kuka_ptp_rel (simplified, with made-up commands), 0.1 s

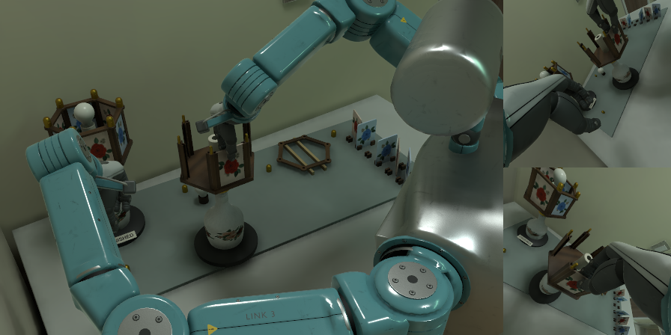R joints 134 2 -107 90 92 -96 118, 508 -21 317, 1 -4 -100, 79 -61 3, 1, tips 15 35 125, 23 50 125, 6 53 126. L joints 102 47 -71 81 104 -77 -25, 579 220 313, 0 0 -100, -50 87 0, 34, tips 15 -22 124, 24 -71 125, 7 -71 125. Torso joints 255. Base. Camera 2 682 927, 43 -67 -60, -86 -51 -5

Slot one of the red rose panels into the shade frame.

R: GRIP(3.7)
R: SET_thumb({thumb_x 0.3, thumb_y -1.4, thumb_z 0.1})
R: SET_index({index_x -0.1, index_y 1.1, index_z -0.1})
L: GRIP(33.9)
